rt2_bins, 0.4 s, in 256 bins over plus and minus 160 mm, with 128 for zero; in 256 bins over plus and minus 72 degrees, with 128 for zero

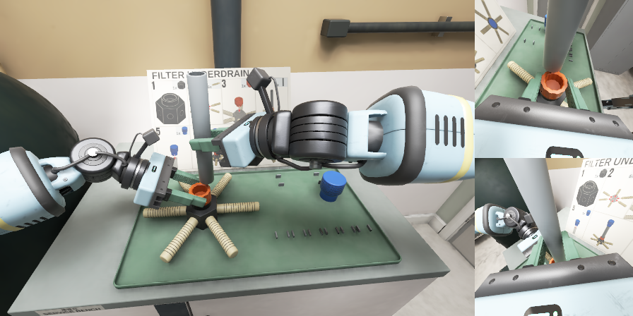R 561 21 216, 56 76 -34, 80 -60 -2, 31. L 551 40 89, -2 -88 -47, -100 2 0, 45. Base. Head -6 37. Camera 213 -8 430, 80 -8 -60, -10 -100 0

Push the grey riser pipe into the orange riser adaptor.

0 122 141 123 127 125 131 203 128 128 128 128 128 128 156 128 128 128 128 128
